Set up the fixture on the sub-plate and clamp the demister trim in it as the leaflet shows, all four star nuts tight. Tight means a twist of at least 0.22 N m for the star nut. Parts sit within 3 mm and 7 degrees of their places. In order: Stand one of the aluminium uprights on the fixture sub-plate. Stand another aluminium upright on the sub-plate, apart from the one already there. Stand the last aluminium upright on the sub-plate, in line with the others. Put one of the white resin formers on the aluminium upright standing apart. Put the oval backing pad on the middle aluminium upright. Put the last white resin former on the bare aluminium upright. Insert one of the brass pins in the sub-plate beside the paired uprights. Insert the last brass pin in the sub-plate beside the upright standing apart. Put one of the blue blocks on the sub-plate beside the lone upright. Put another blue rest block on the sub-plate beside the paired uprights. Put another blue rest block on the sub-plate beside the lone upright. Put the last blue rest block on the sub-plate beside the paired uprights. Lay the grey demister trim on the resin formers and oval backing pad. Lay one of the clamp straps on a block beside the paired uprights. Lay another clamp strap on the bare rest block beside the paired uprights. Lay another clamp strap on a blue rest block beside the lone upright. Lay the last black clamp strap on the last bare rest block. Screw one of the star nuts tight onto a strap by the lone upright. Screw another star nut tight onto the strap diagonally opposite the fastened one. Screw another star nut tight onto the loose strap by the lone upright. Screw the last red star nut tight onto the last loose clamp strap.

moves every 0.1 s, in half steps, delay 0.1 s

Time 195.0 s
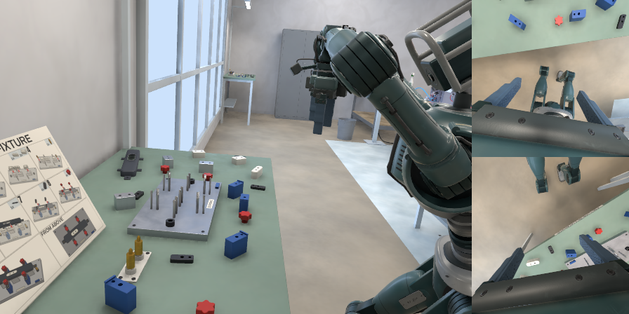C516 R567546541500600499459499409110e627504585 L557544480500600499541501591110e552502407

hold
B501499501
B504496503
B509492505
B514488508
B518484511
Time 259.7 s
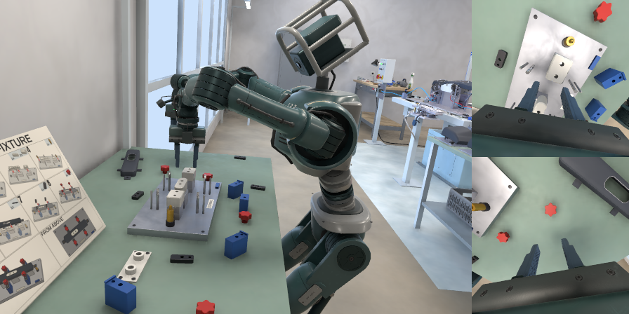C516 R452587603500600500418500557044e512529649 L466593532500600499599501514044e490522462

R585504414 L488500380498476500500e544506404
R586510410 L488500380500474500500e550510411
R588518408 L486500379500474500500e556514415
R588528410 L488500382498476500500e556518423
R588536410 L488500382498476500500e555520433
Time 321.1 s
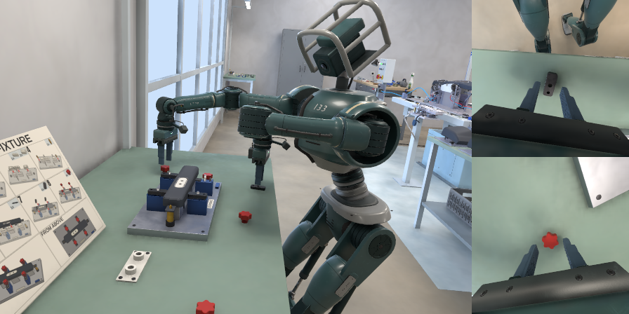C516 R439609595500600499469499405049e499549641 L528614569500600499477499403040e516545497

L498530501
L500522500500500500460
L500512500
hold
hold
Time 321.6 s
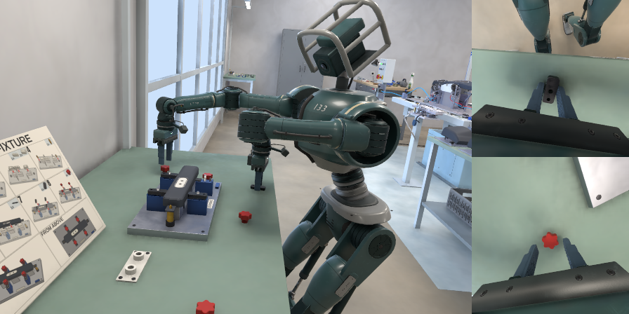C516 R439609595500600499469499405049e499549641 L528620569500600499478499402022e516549498

hold
hold
L500498500
L500486500
L500470500
L499448498500494500500
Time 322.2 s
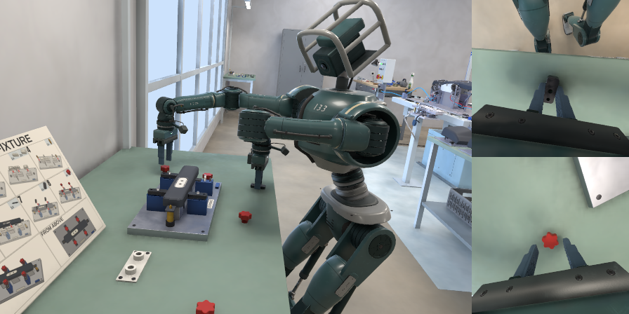C516 R439609595500600499469499405049e499549641 L528618569500600499478499402021e516548497

L493430494500486500500
L484424488500468500500e504456483
L475426484500450500500e506454477
L468434478500436500500e507462473
L463446475499426498500e508466469
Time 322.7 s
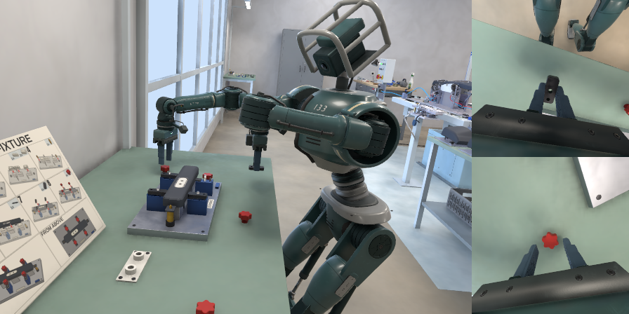C516 R439609595500600499469499405049e499549641 L524599566499600499508499400021e516538493

L461468474500422498500
L461488474500422500500
L463498473500424500500
L461500474500422500500
L461500474500424500500e506490477
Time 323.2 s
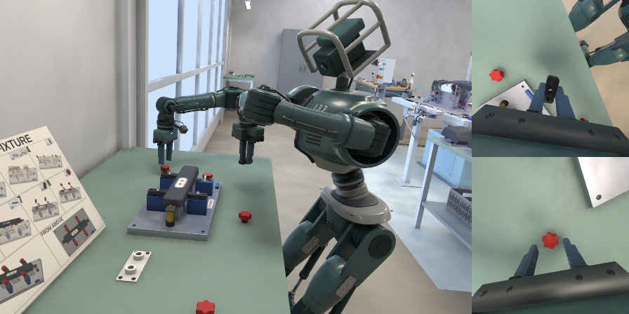C516 R439609595500600499469499405049e499549641 L513593558501600500574500432021e518533484

L462500472500422500500e507486479
L463500473500422500500e507490481
L461500474498424500500e506490483
L461498474500422500500
L462500472500422500500
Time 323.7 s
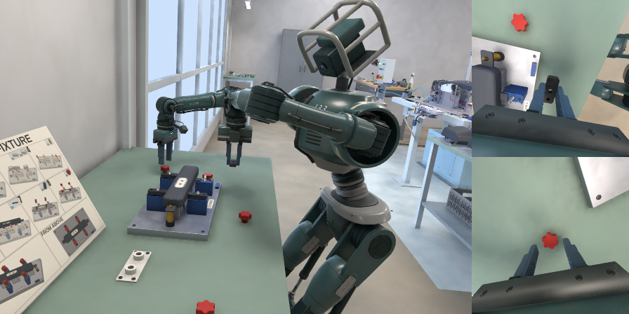C516 R439609595500600499469499405049e499549641 L503593551500600500600500501021e520531479

L462500472500422500500
L463500475498424500500
L463500475498424500500e506488491
L462500472500422502500
L462498472500424502500
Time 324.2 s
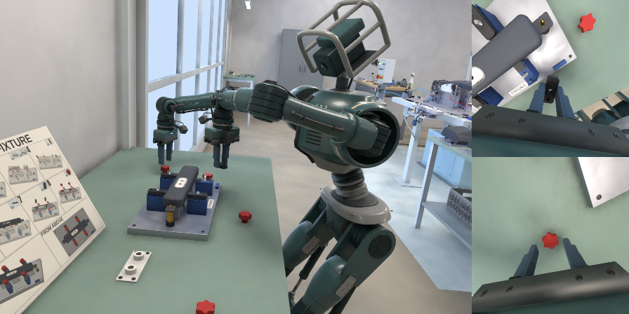C516 R439609595500600499469499405049e499549641 L492593543500600499572500569021e521529475

L463500473500424500500
L465502475500428500500e503494497
L468506478500436500500e502492500
L477510484500454500500
L488514491500476500500
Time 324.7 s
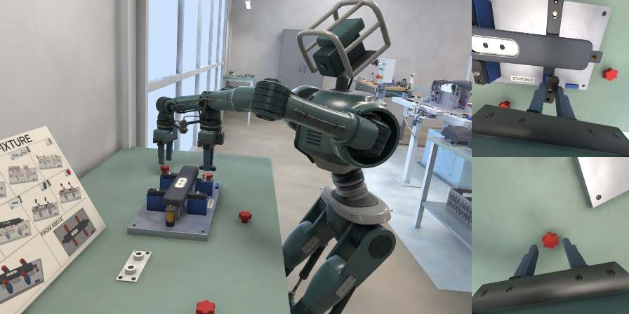C516 R439609595500600499469499405049e499549641 L483594536500600499514501599021e522528473

L495514497500488500500
L496508499500494500500
hold
hold
L502500500500500500500
hold
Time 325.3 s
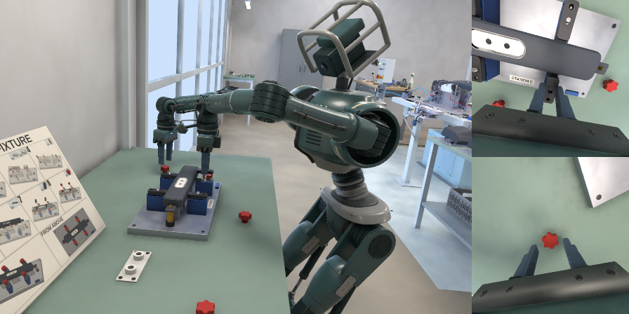C516 R439609595500600499469499405049e499549641 L482597535500600499506501600021e522529473

hold
L500504500
L500508500
L500510500
L500512500
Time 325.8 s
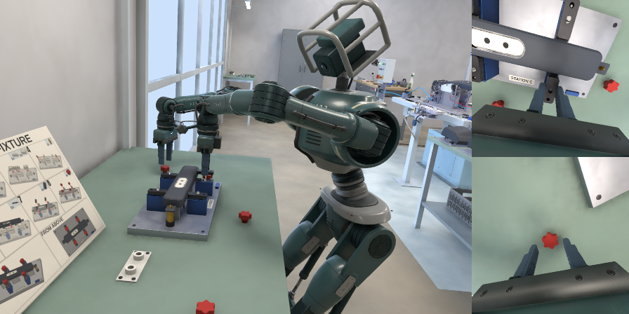C516 R439609595500600499469499405049e499549641 L482598535500600499505501600021e522529473

L502516500
L502518500
L500516500
L500514500
hold
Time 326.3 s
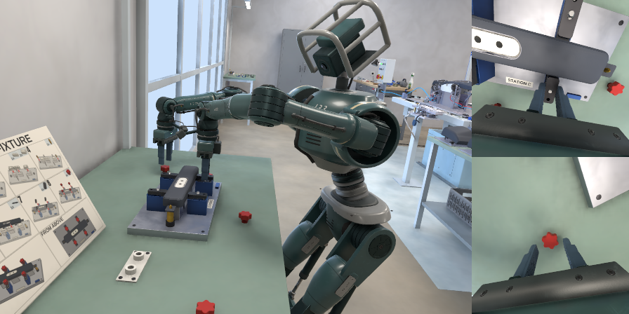C516 R439609595500600499469499405049e499549641 L482602535500600499505501600021e521532473

hold
hold
R500522500 L500502500500500500513
R500540500 L500500500
R500538500 L500484500
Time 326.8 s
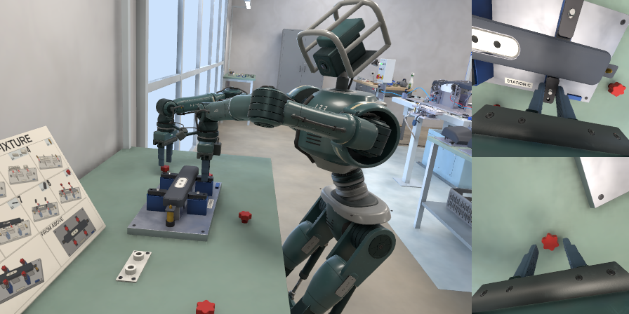C516 R439612595500600499469499405049e499550641 L482603535500600499506501600027e521532473

R500524502500498500460 L500466498500500500517
R500512500500498500460 L503458497500498500500
R500502500500500500460 L506462493500494498500
R500482500500500500464 L520476478500482498500
R501460496e500476500 L537494458500468500500e523478454
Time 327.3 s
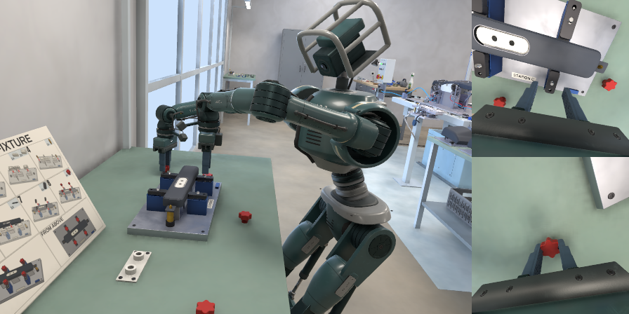C516 R439616595501600499470499405030e499553640 L483594534500600499501501600049e522529472

R505430479500492500500 L555500435500450500500e539470433
R510406457500480500500 L572502417500436500500
R516404428500466500500 L578504410500430500500
R522418402500456500500 L578514410500428498500
R525446391500452500500 L572542415499432498500
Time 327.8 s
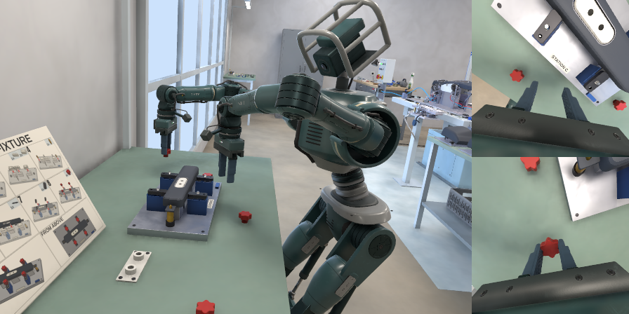C516 R442594582500600499489499401029e497544636 L501595513499600500449500586049e535522452

R526474385500448498500 L566566423499440498500
R527492381500446498500 L548564446499456498500e538518454
R527500381500446500500 L531548466500474500500
R525502391500450502500 L514524485500488500500
R521504404498456501500
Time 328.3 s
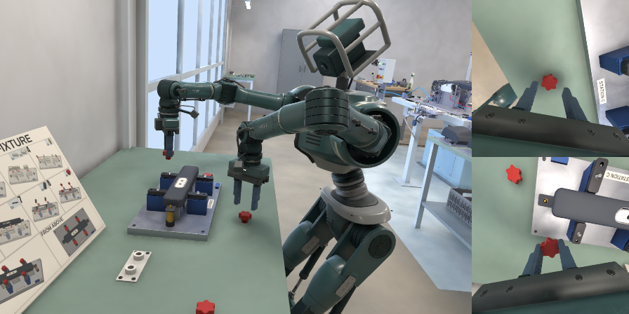C516 R450589550501600500539499408029e493540615 L515609498500600499418500557049e547527437

R517512432498470500500
R509520461500482500500
R504518483500490500500
R502510492
hold
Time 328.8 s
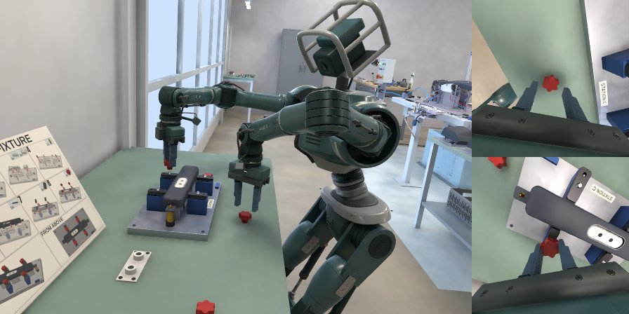C516 R454593537501600500558499418029e492542602 L515609498500600499418501557049e548527437

hold
R500500500
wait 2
R500504500500498500500
R500510500
R500512500
R500512500500508500500
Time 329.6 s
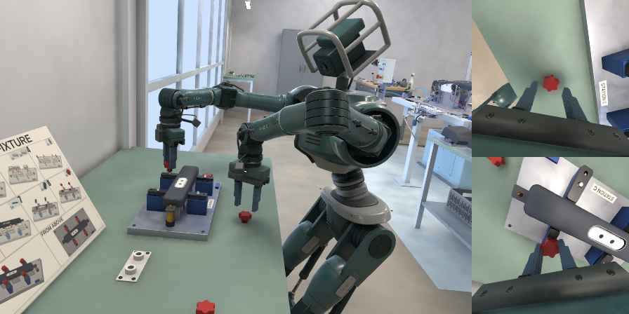C516 R454594537502600499558499419029e492543601 L515609498500600499418501557049e548527437

R500506500500550502500
R500502500500594500500
R500502500500612500500e501490502
R500502500500616500500
R500502500500614500500
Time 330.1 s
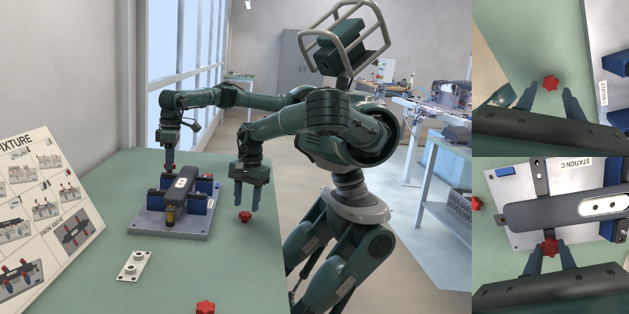C516 R454595537501600499492499400029e492542602 L515609498500600499418501557049e548527437

R500502500502614500500
R500502500500616500500
R500502500500616500500
R500502502500616500500
R500502502500616500500
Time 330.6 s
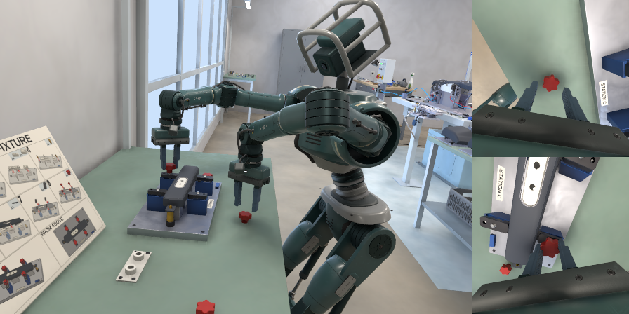C516 R454595537501600499407501462029e492541602 L515609498500600499418501557049e548527437

R500502502502618500500
R501502502500618500500
R501502502500614500500e500488498
R501504502500616500500
R501504502500618500500
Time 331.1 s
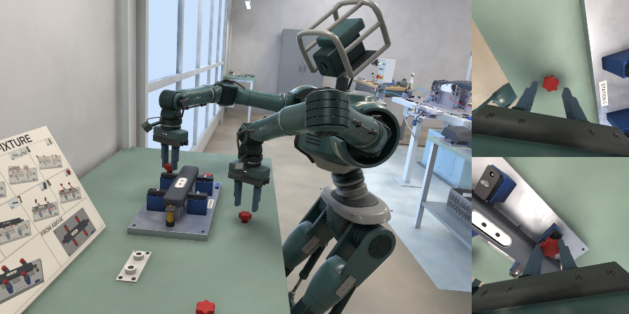C516 R454595537501600499425501566029e493540602 L515609498500600499418501557049e548527437

R501504502500618500500
R501504502500616500500
R501504502500614500500
R501504502500618500500
R501504502500616500500
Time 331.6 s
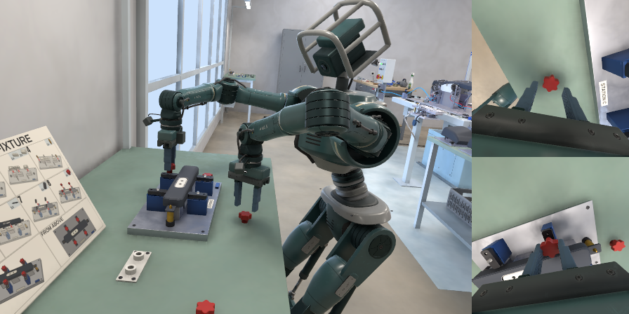C516 R453595537501600499526500597029e493538601 L515609498500600499418501557049e548527437

R501504502500618500500
R501504502500616500500
R501504502500616500500
R501504502500610500500
R501504502500568500500e502490500
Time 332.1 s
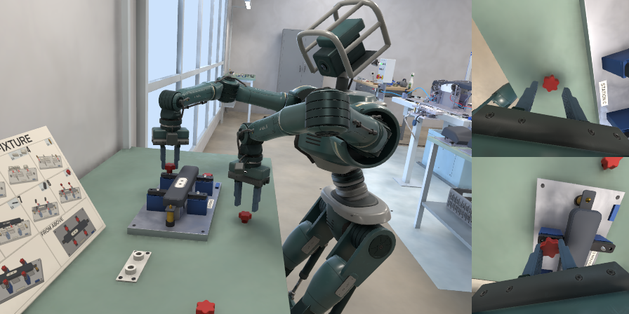C516 R454595537501600500598499520029e493536601 L515609498500600499418501557049e548527437

R501504502500524500500
hold
hold
R501504502500498500514
hold
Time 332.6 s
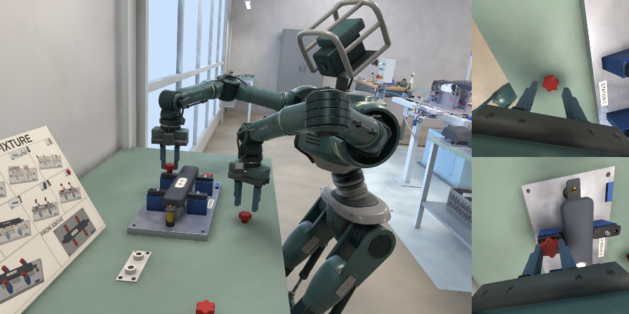C516 R454595537501600499600499500029e493535601 L515609498500600499418501557049e548527437

hold
hold
R499498498500492500500
R499498498500452500500
R500498500500408500500
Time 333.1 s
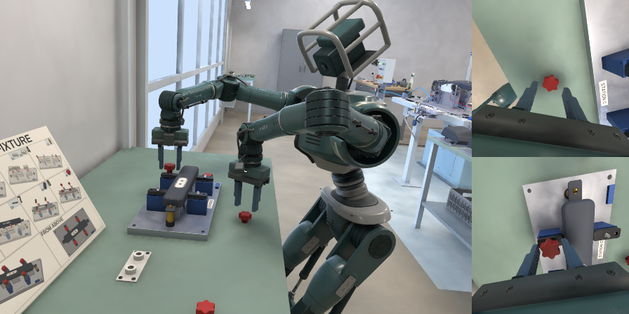C516 R454596537501600500600499507043e493535601 L515609498500600499418501557049e548527437

R500498500500388500500
R500500500500388500500
R500500500500386500500
R500500500500386500500
R500500500500386500500
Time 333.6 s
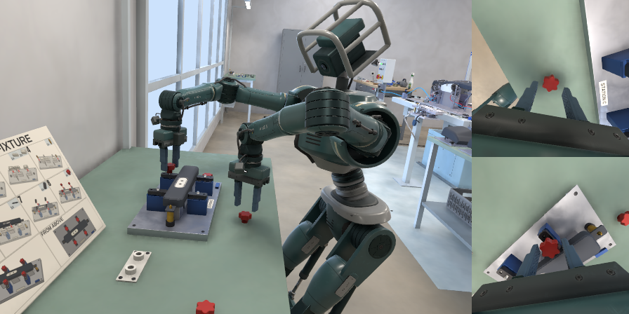C516 R454596537501600500543500590043e493537601 L515609498500600499418501557049e548527437

R500500500500386500500
R500500500500386500500
R500500500500388500500
R500500500500386500500
R500500500500386500500
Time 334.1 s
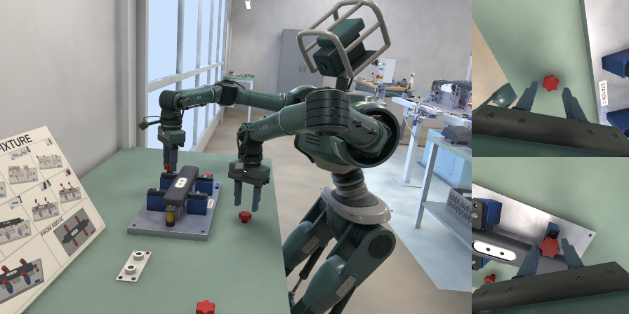C516 R454596537501600500440501580043e493539602 L515609498500600499418501557049e548527437

R500500500500386500500
R500500500500388500500
R500500500500386500500
R500500500500386500500
R500500500500386500500
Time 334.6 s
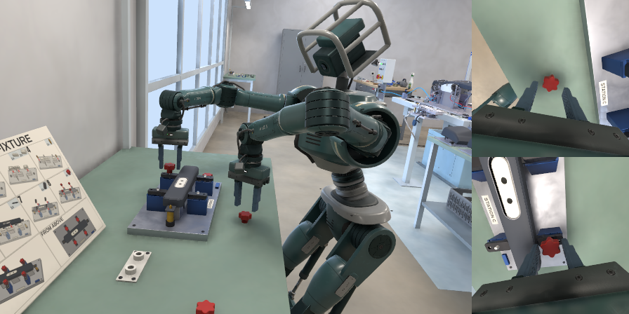C516 R454596537501600499401501484043e492541602 L515609498500600499418501557049e548527437

R500500500500384500500
R500500500500386500500
R500500500502386500500
R500500500502386500500
R500500498500388498500
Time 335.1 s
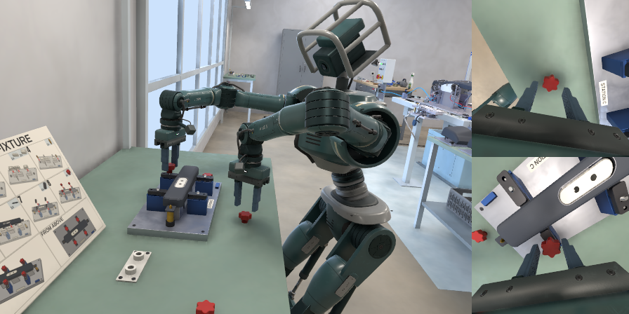C516 R454595537500600500470500405043e492543602 L515609498500600499418501557049e548527437

R500502500500388498500
R500502500500394500460
R500500500500436500460
R500498500500478500460
R500500500500496500466
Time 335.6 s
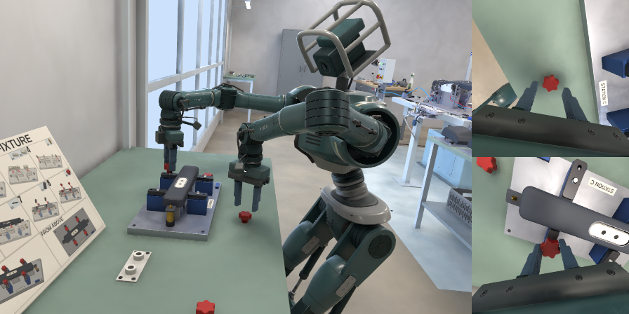C516 R454596537501600499550499413031e492544602 L515609498500600499418501557049e548527437

hold
hold
R500500500500510500500
R500500500500550500500e500488498
R500500500500592500500
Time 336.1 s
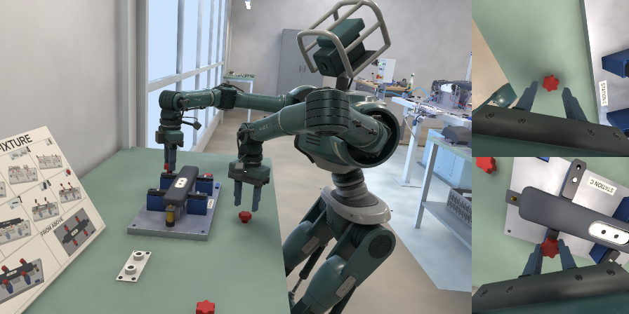C516 R454596537501600499544499410029e492544602 L515609498500600499418501557049e548527437

R500500500500610500500
R500500500500612500500
R500500500500616500500
R500500502500614500500
R500500502500614500500
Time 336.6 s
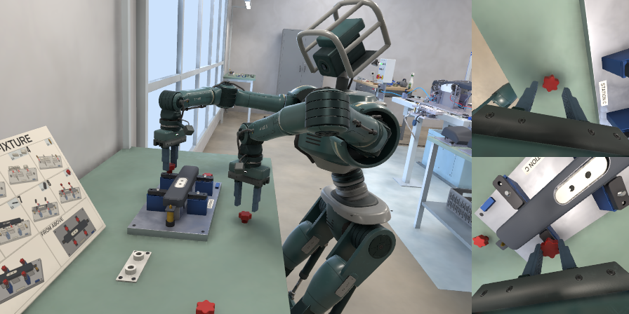C516 R454596537501600499444500417029e492542602 L515609498500600499418501557049e548527437

R500500502500614500500
R500500502500614500500
R500500502502614500500
R501500502502614500500
R501500502500616500500
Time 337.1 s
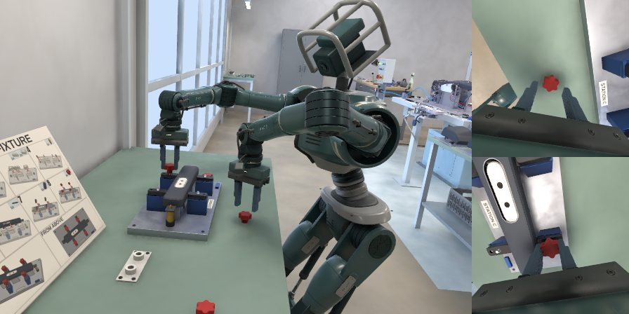C516 R454596536501600499401501511029e492541601 L515609498500600499418501557049e548527437

R501500502500616500500
R501500502502614500500
R501500502502614500500
R501500502500614500500e502486500
R501500502502614500500
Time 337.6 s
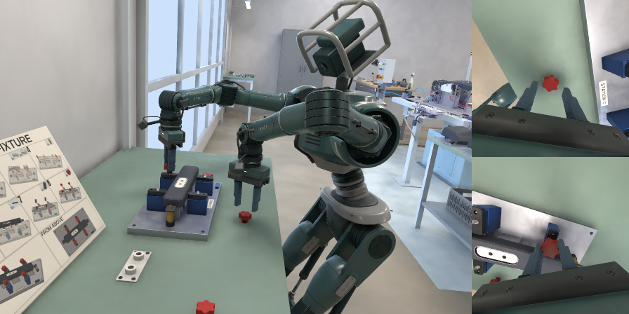C516 R453596537501600499465501594029e493540601 L515609498500600499418501557049e548527437

R501500502502612500500
R501500502500614500500
R502500500500614500500
R502500500502616500500
R502500500500614500500
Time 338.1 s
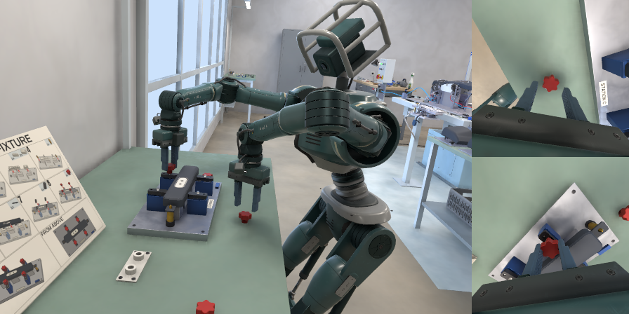C516 R453596537501600499567500575029e493537601 L515609498500600499418501557049e548527437

R502500500500614500500
R502500500500606500500
R502500500500566500500
hold
hold
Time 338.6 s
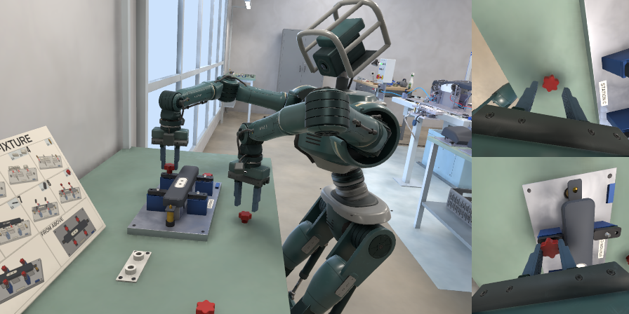C516 R454596537501600499600499501029e493535601 L515609498500600499418501557049e548527437

hold
R502500500500500500514
hold
hold
hold
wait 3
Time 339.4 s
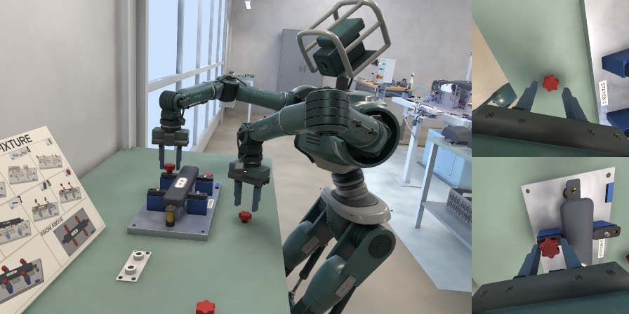C516 R454596537501600500600499500043e493535601 L515609498500600499418501557049e548527437

hold
R498500500500474500500
R498500500500428500500
R500500500500396500500
R500500500500386500500
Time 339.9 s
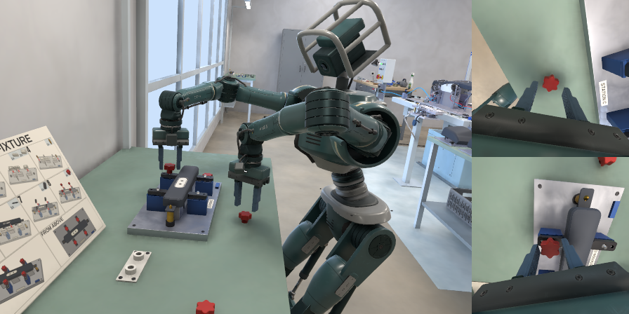C516 R454596537501600499594499535043e493536601 L515609498500600499418501557049e548527437

R500500500500386500500
R500500500502386500500
R500500500502384500500
R500500500500388500500
R500500500500386500500
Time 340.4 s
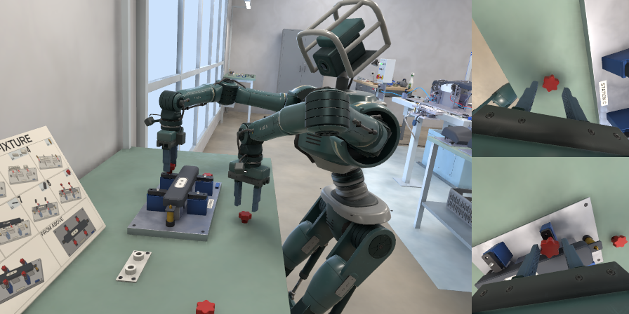C516 R454596537501600500512500599043e493538601 L515609498500600499418501557049e548527437

R500500500500384498500
R500500500500386498500
R500500500500386500500
R500500500500386500500
R500500500500388500500
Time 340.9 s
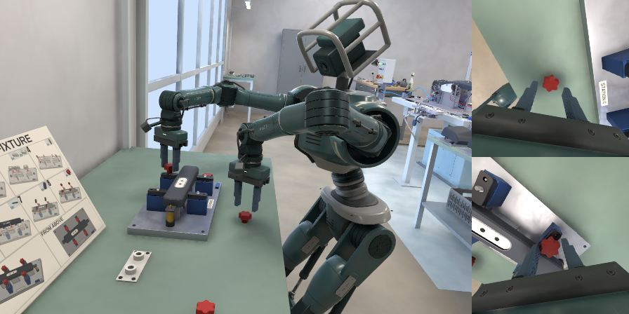C516 R454596537501600500417501556043e492540602 L515609498500600499418501557049e548527437

R500500500500386500500
R500500500500384500500
R500500500500386498500
R500500500500388498500
R500500500500384500500
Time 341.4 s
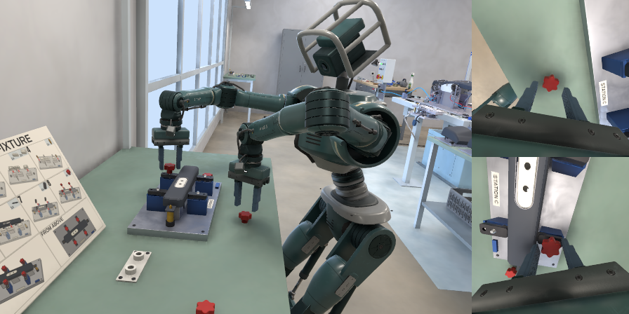C516 R454596537501600500412501453043e492542602 L515609498500600499418501557049e548527437

R500500500500386500500
R500500500500386500500
R500500500500386500500
R500500500500386500500
R500500500500386498500
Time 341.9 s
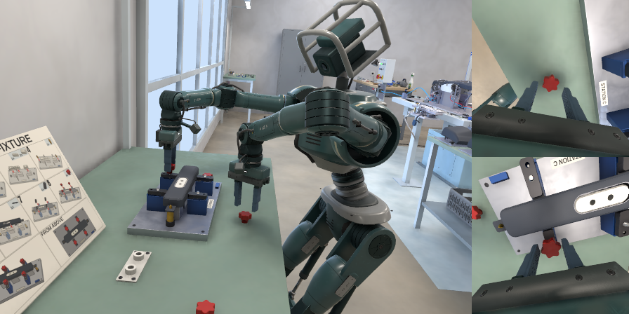C516 R454596537501600499501499400043e492543602 L515609498500600499418501557049e548527437

R500500500500410498460
R500500500500458500460
R500500500500492502460
R500500500500500500466
hold
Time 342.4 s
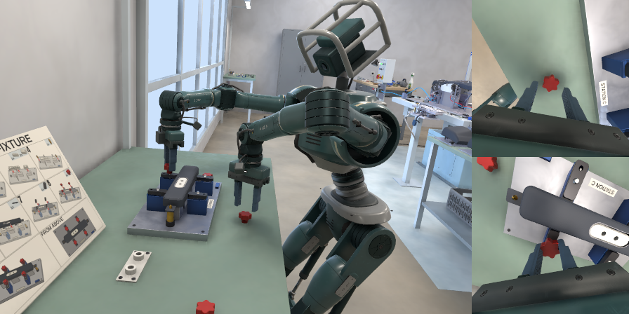C516 R454596537501600499551499414030e492544602 L515609498500600499418501557049e548527437

hold
R500500500500526500500e499490496
R500500500500574500500
R500500500500604500500
R500500500500612500500
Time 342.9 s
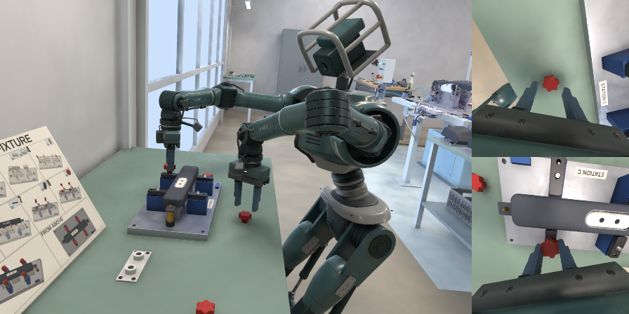C516 R454596537501600499516499401029e492543602 L515609498500600499418501557049e548527437

R500500500500614500500
R500500502500614500500
R500500502500616500500
R500500502500616500500
R500500502500614500500
